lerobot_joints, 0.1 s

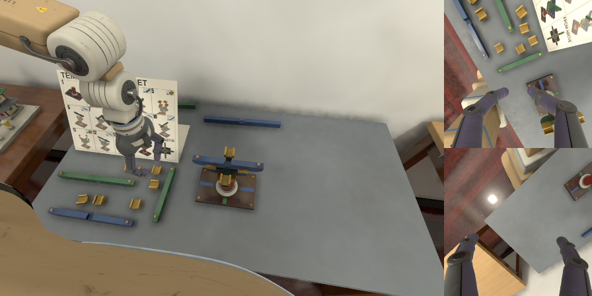R joints 136 38 -115 110 -84 34 95, 353 -294 422, -1 0 -100, 49 87 -1, 126, tips 0 -74 146, 0 74 147. L joints 111 50 -123 135 -69 -3 -15, 274 306 234, 0 0 -100, 99 -12 0, 30, tips 0 24 146, 0 -23 146. Torso joints 602. Base. Head 23 54. Camera 84 28 701, 53 23 -82, 39 -92 0
{"right_j1.pos": 135.7, "right_j2.pos": 38.4, "right_j3.pos": -114.9, "right_j4.pos": 110.4, "right_j5.pos": -83.7, "right_j6.pos": 34.1, "right_j7.pos": 95.3, "right_grip.pos": 100, "right_thumb_x.pos": 0.0, "right_thumb_y.pos": -74.4, "right_thumb_z.pos": 146.1, "right_index_x.pos": 0.0, "right_index_y.pos": 73.7, "right_index_z.pos": 146.7, "left_j1.pos": 110.9, "left_j2.pos": 49.7, "left_j3.pos": -122.9, "left_j4.pos": 135.4, "left_j5.pos": -68.6, "left_j6.pos": -2.7, "left_j7.pos": -15.2, "left_grip.pos": 24, "left_thumb_x.pos": 0.0, "left_thumb_y.pos": 23.8, "left_thumb_z.pos": 146.3, "left_index_x.pos": 0.0, "left_index_y.pos": -23.0, "left_index_z.pos": 146.5, "t1.pos": 601.7, "forward.pos": 0.0, "left.pos": 0.0, "turn_left.pos": 0.0, "pan.pos": 22.8, "tilt.pos": 54.5}

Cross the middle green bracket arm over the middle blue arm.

{"right_j1.pos": 135.7, "right_j2.pos": 38.5, "right_j3.pos": -114.9, "right_j4.pos": 110.5, "right_j5.pos": -83.6, "right_j6.pos": 34.0, "right_j7.pos": 95.4, "right_grip.pos": 100, "right_thumb_x.pos": 0.0, "right_thumb_y.pos": -74.4, "right_thumb_z.pos": 146.1, "right_index_x.pos": 0.0, "right_index_y.pos": 73.6, "right_index_z.pos": 146.8, "left_j1.pos": 110.9, "left_j2.pos": 49.6, "left_j3.pos": -122.9, "left_j4.pos": 135.4, "left_j5.pos": -68.7, "left_j6.pos": -2.6, "left_j7.pos": -15.2, "left_grip.pos": 24, "left_thumb_x.pos": 0.0, "left_thumb_y.pos": 23.8, "left_thumb_z.pos": 146.4, "left_index_x.pos": 0.0, "left_index_y.pos": -22.4, "left_index_z.pos": 146.4, "t1.pos": 601.7, "forward.pos": 5.3, "left.pos": -7.8, "turn_left.pos": 4.8, "pan.pos": 22.8, "tilt.pos": 54.5}
